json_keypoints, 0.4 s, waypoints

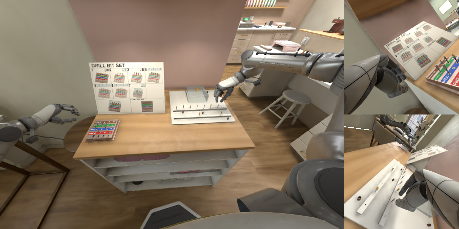R 606 -438 78, 1 7 -100, 18 98 7, 3, tips 16 36 134, 17 65 136, 6 47 80, -11 43 71. L 669 381 76, 47 -33 -82, -67 47 -57, 15, tips 16 -35 134, 24 -66 136, 6 -66 135, -11 -67 131. Base. Head -14 45. Camera 134 -20 517, 68 -17 -71, -24 -97 0
{"right": {"points": [604.4, -446.5, 198.2, 603.5, -449.8, 77.7, 607.6, -427.1, 79.3], "thumb": [16.2, 36.5, 134.4], "index": [16.9, 64.8, 135.7], "middle": [6.3, 46.8, 80.0], "ring": [-10.9, 43.4, 71.0]}, "left": {"points": [613.2, 420.5, 174.7, 657.8, 389.0, 66.4, 680.9, 372.6, 86.3], "thumb": [16.0, -35.2, 134.1], "index": [24.4, -65.8, 135.6], "middle": [6.4, -66.1, 135.4], "ring": [-11.1, -66.9, 131.3]}, "base": [0.0, 0.0, 0.000], "head": [-0.244, 0.785]}

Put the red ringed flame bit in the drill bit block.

{"right": {"points": [599.7, -444.7, 166.4, 598.4, -449.3, 45.8, 603.0, -423.8, 47.6], "thumb": [16.2, 35.0, 134.4], "index": [16.9, 66.3, 135.7], "middle": [6.2, 46.8, 79.5], "ring": [-10.9, 43.6, 70.6]}, "left": {"points": [613.2, 420.3, 174.7, 657.8, 388.7, 66.5, 680.8, 372.5, 86.2], "thumb": [15.5, -34.6, 134.9], "index": [24.4, -66.0, 135.6], "middle": [6.3, -66.1, 135.9], "ring": [-11.2, -67.7, 131.4]}, "head": [-0.242, 0.784]}
